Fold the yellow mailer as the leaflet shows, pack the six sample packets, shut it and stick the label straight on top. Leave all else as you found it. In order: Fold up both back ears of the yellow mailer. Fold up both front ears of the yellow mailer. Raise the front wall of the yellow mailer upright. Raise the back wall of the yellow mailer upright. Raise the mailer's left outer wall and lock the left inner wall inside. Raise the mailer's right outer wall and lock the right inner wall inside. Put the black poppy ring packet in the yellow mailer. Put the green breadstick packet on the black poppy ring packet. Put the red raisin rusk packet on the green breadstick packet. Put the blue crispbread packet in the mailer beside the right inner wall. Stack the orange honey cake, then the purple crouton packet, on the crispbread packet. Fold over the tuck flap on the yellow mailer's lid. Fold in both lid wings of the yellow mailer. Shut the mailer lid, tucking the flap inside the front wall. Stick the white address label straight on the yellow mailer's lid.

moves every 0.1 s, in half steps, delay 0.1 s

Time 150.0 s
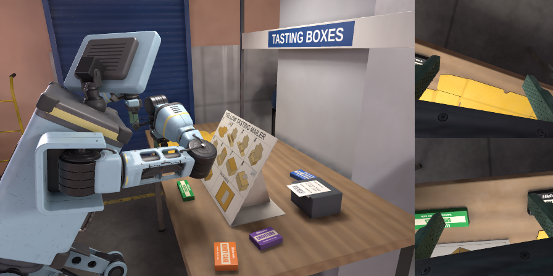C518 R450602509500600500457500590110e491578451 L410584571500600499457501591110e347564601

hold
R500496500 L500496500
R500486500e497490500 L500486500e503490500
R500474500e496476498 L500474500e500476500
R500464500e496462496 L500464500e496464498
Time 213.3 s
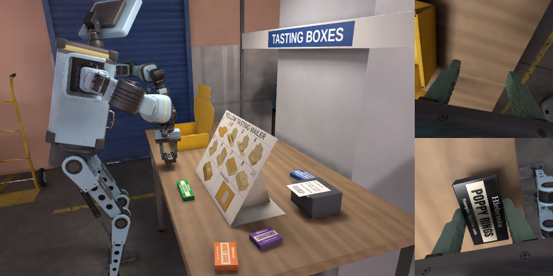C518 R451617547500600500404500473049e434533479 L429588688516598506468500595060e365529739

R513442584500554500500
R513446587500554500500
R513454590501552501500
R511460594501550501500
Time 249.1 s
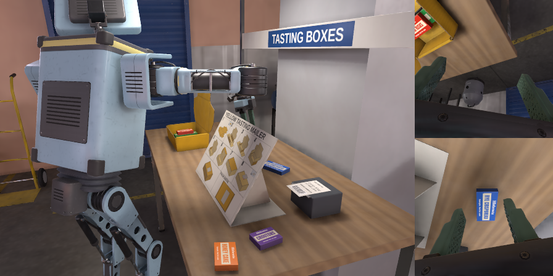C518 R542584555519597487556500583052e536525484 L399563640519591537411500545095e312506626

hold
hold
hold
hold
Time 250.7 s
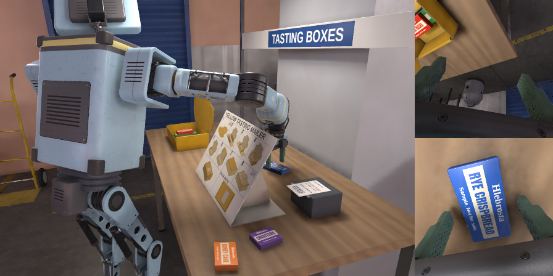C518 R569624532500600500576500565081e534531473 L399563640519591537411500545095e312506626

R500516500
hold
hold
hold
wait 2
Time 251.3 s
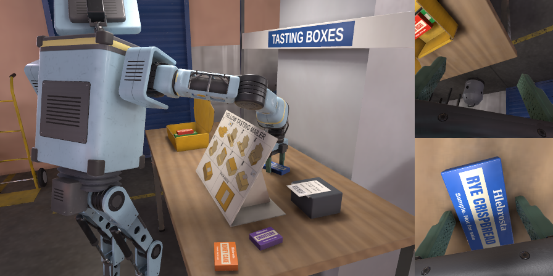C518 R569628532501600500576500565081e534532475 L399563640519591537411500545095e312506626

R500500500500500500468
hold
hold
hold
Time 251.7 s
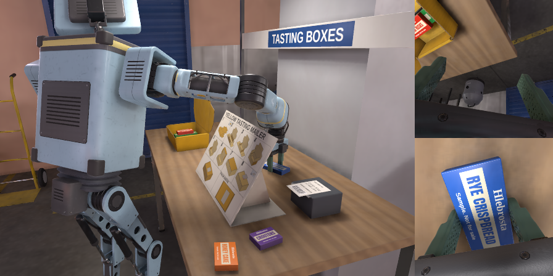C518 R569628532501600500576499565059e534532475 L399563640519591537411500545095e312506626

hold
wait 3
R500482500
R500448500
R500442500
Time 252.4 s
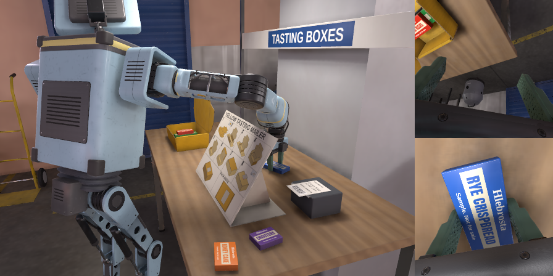C518 R569625532501600500576500565058e534532475 L400563640519591537411500545095e312506626

R500468500
R500494500
hold
hold
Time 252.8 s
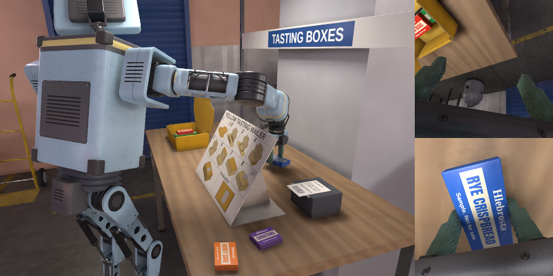C518 R569619532501600500576500565058e534529472 L399563640519591537411500545095e312506626

hold
R475468523500494500500
R451438547500488500500
R439422558500486500500
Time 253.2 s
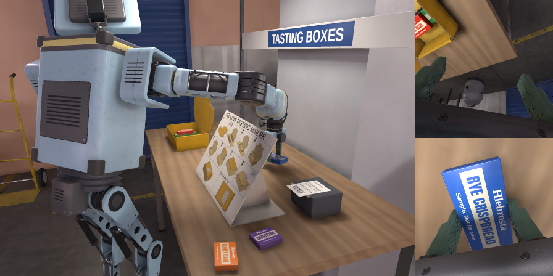C518 R566614535501600500574499567058e534529471 L400563640519591537411500545095e312506626

R438426556499486501500
R436428555499484501500e507486519
R436430555500484500500
R435430553500484500500
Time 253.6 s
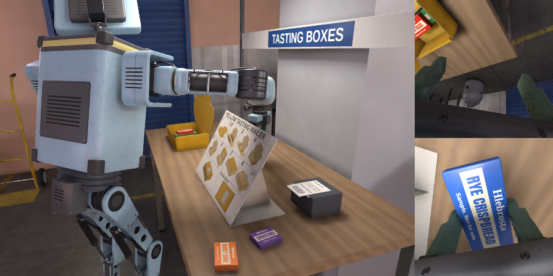C518 R552598547501600500566500575058e534526473 L399563640519591537411500545095e312506626

R431430552499484501500
R429434553499482501500
R429436553500482500500
R428438552500482500500
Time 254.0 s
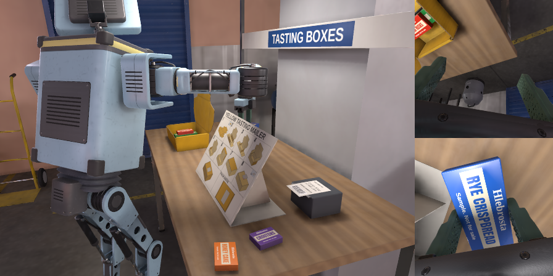C518 R537583559501600500556500583058e536524480 L399563640519591537411500545095e312506626

R423438553500480500500
R421442553499480501500e502480569
R421446553499478501500e501476568
R418452553500476500500
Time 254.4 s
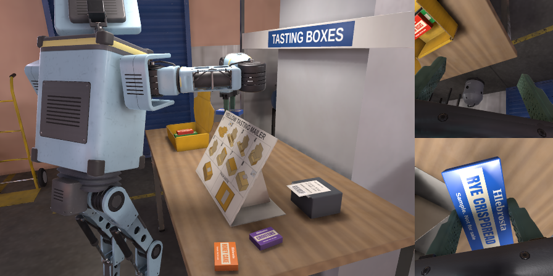C518 R520570570501600499543500590058e537522493 L399563640519591537411500545095e312506626

R414460551500476500500
R411464554501474501500
R409476558501472501500
R411490560500470500500e473486591
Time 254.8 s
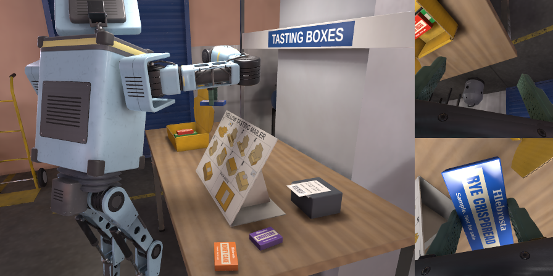C518 R504563580501600500527500596058e535518510 L399563640519591537411500545095e312507626

R410504562500468500500e466490592
R417522564500468500500e462504588
R423540564499468501500e459516585
R436558566500470503500e458526575
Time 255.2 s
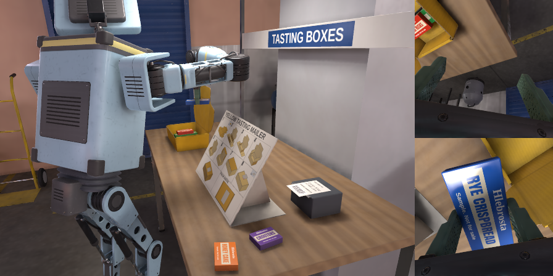C518 R483564595501600499501501600058e528517530 L399563640519591537411500545095e312506626

R449570568501472501500
R463576565503474500500
R471586563500476500500
R481588562500478500500
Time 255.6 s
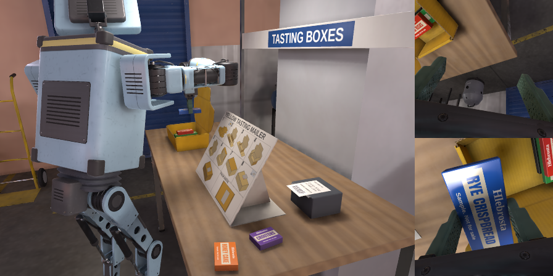C518 R472580609500600499480501598058e519523546 L399563640519591537411500545095e312506626

R488584558503480500500
R498552535503488500500
R502518511
hold
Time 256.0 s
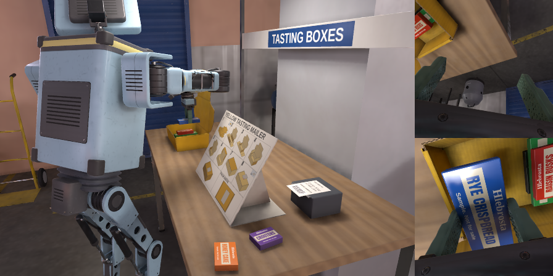C518 R470594619501600499469501595058e510532554 L399563640519591537411500545095e312506626

R501500499
Re501490501
Re501474504
Re500460506
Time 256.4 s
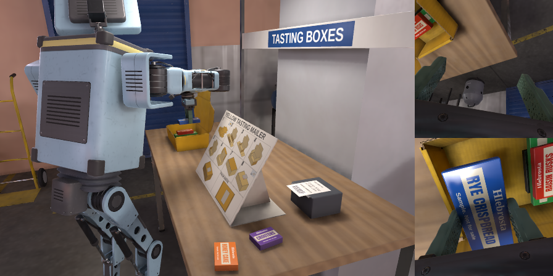C518 R470594619501600500469501595058e511531554 L399563640519591537411500545095e312506626

R499498501e496454507
Re493454507
Re493454507
Re490454507
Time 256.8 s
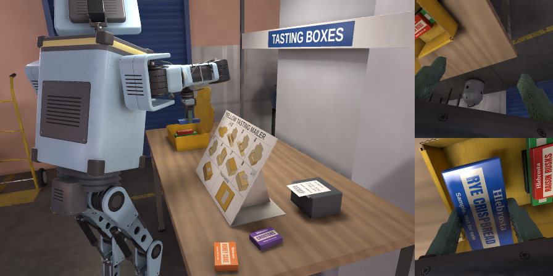C518 R470594619501600500469501595058e510522555 L399563640519591537411500545095e312506626

Re491464505
hold
hold
hold
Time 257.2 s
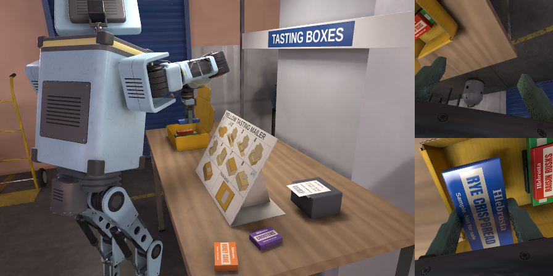C518 R470594619501600500469501595058e508515556 L399563640519591537411500545095e312507626

R500538500
R501576501
R503594500e490550510
R503588503501500501500e488546508
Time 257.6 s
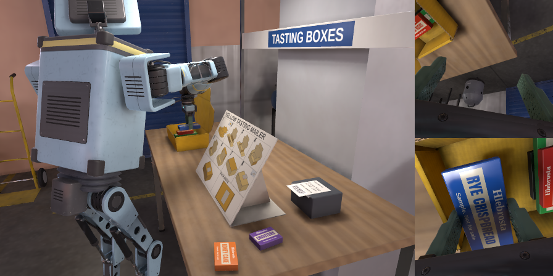C518 R470604619501600499469501595058e507520557 L399563640519591537411500545095e312507626

R501590501e486550508
R503586500
R501562501
R500538500
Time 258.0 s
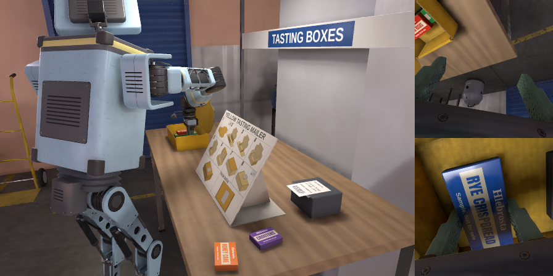C518 R471623619500600499469501595058e504531559 L399563640519591537411500545095e312506626

R500516500
R499504499500500500521
hold
R500500500
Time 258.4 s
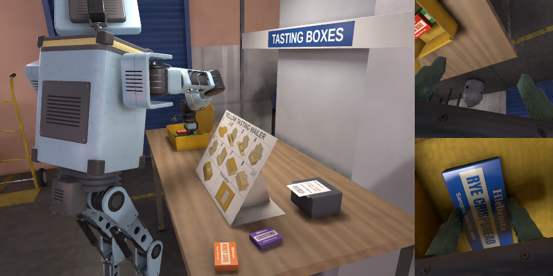C518 R471626619500600500469500595058e503534559 L399563640519591537411500545095e312506626

hold
R501494501
R500456500
R500418500e520446492
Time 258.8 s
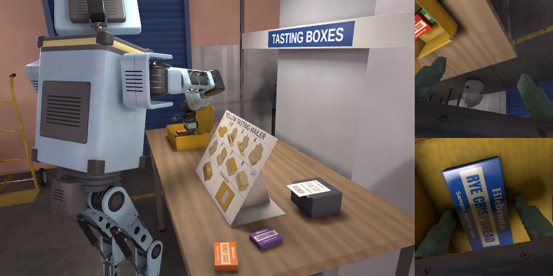C518 R471625619500600500469500595079e503534559 L399563640519591537411500545095e312506626

R500400500e519436491
R502402496500496500500e519440485
R513408479504486499500e532440470
R527420458507476496505
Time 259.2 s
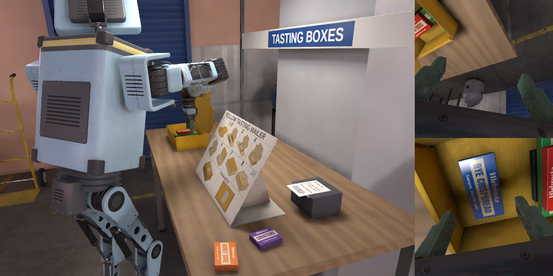C518 R471604619500600501467499594079e507522557 L399563640519591537411500545095e312506626

R534428446507472493500
R538432442507468493505
R540438437507466493500
R544444436509466492509e548462419
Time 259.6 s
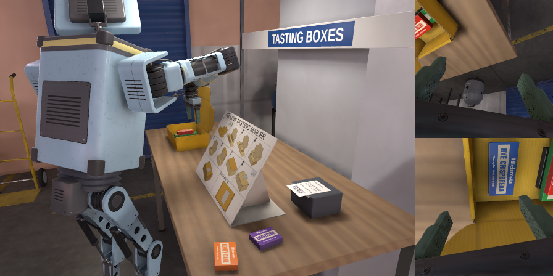C518 R479588607504600508447496585089e518511545 L399563640519591537411500545095e312506626

R547450433509466492500e542468416
R550454434507464490500e541476409
R554456432506464489500e535486406
R556456434507464487500e533494398
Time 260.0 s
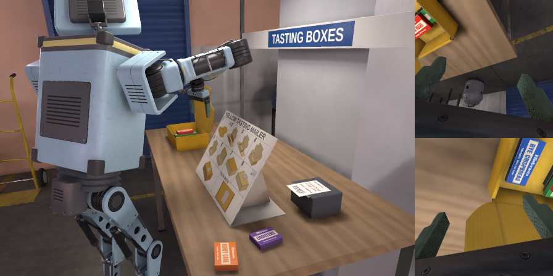C518 R489577593507598516426495567098e528504526 L399563640519591537411500545095e312507626

R560454438506464486500e527496395
R557460444505466487500e518502403
R536474466503478492500
R512492489
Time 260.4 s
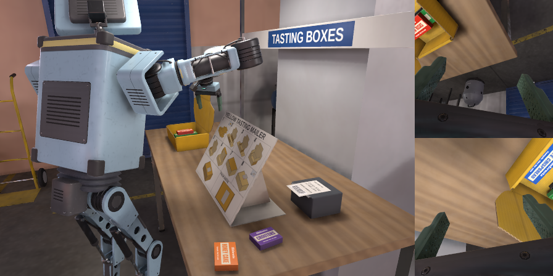C518 R501568580511597523411499546098e534503503 L400563640519591537411500545095e312507626

hold
hold
hold
hold
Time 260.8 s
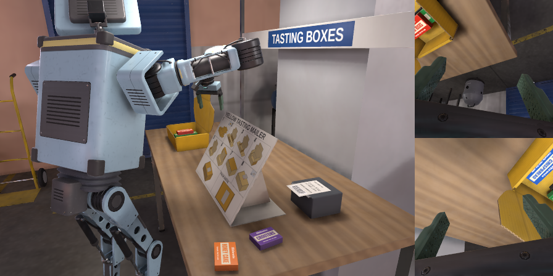C518 R501568580511597523411500545098e535504501 L399563640519591537411500545095e312507626

R501458499 L500472500
R500418500 L500446500
R500400500 L500436500
R499410499 L500444500
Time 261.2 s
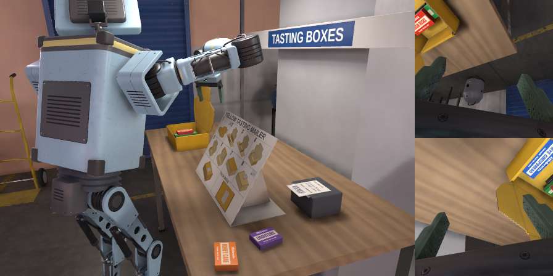C518 R502557580511597524411500545098e534501500 L400555640519591537411500545095e311504626

R500442500e492476500 L499464501
Re496486498 L500486500
hold
hold
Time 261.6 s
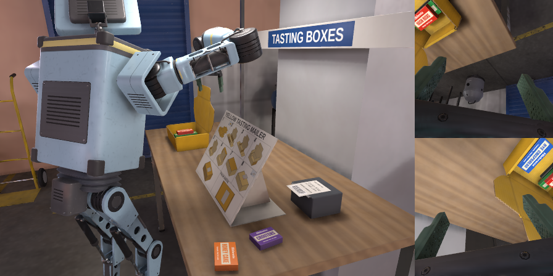C518 R502547579511597523411500545098e533496499 L399549640519591537411500545095e311501625

hold
B499499496
B499497490
B498494482
B497491474
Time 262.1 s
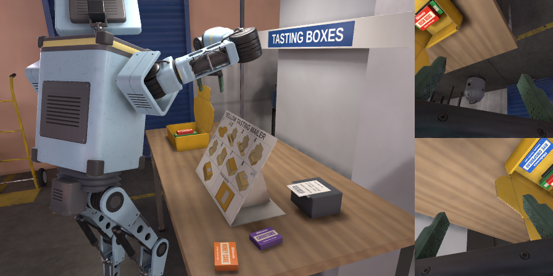C518 R503547578512597523411500546098e533496497 L401549640520591537411500546095e313501626

B495489467
L501500499 B494487460
B493486454
B493484447
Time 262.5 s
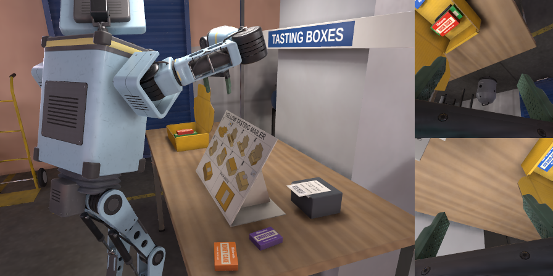C518 R512547563514597522416500554098e534496480 L417549635523591535416500555095e327501629

B492482442
B491479436
B490478432
B489477428
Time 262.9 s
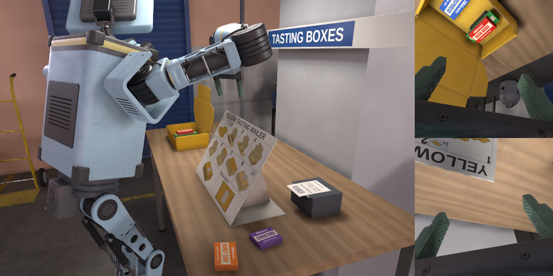C518 R524547536517597519427500568098e531496449 L442549622529591530427500568095e354501632

B488477424
R499498501 B488476421
B488475418
B488474417
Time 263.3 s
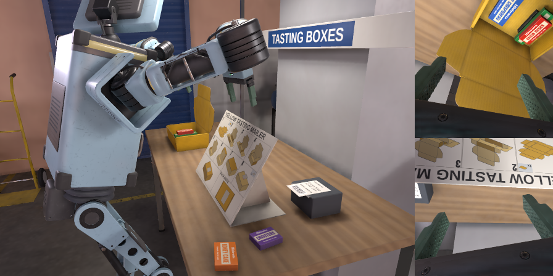C518 R531547496521597515444500583098e519496411 L472549599535591523444500583095e388501629

B487473417
B487473416
B487474416
B487475418
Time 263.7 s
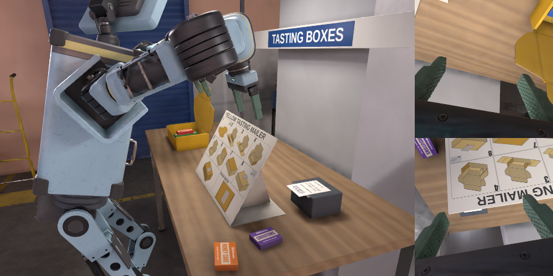C518 R530547452524597509467499594098e496496372 L498549566539591514467500594095e424501616

B488475420
B489476422
B489477425
B489478430
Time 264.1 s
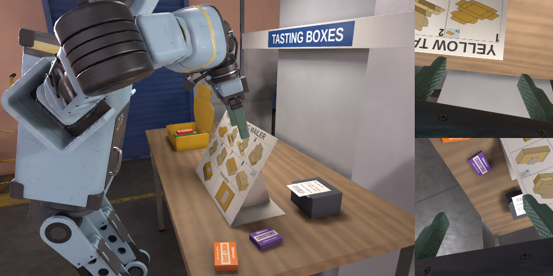C518 R518547410526597503491499600098e466496341 L515549529542591504491500600095e455501595

B490479433
B491480438
B492482444
B493484450
